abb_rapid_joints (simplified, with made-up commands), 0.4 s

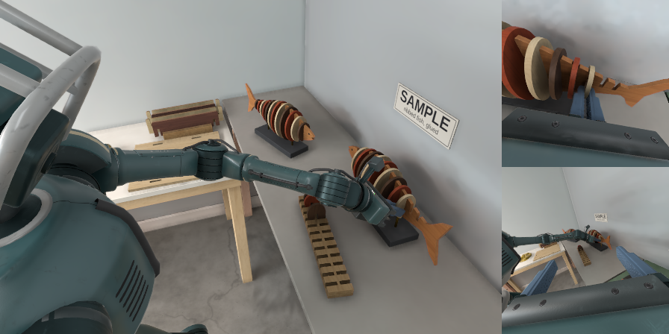R joints -11 48 57 107 -48 88 -45, 334 -407 316, 53 84 -8, 84 -53 -2, 110. L joints 68 13 -75 69 21 -54 -121, 705 29 100, 82 -12 -56, -15 -99 0, 6. Torso joints 298. Base. Camera 204 -372 681, 27 75 -60, 91 -40 -8
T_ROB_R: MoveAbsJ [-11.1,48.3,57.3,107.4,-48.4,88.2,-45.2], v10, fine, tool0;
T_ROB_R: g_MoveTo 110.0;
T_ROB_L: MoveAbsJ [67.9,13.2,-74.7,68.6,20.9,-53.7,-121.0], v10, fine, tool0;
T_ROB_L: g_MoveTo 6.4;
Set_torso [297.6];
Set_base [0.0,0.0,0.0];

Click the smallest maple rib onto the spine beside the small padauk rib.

T_ROB_R: MoveAbsJ [-11.1,48.2,57.2,107.4,-48.5,88.3,-45.4], v10, fine, tool0;
T_ROB_L: MoveAbsJ [67.8,13.3,-74.6,68.8,20.5,-53.5,-120.7], v20, fine, tool0;
T_ROB_L: g_MoveTo 21.6;
Set_base [0.0,0.2,0.0];
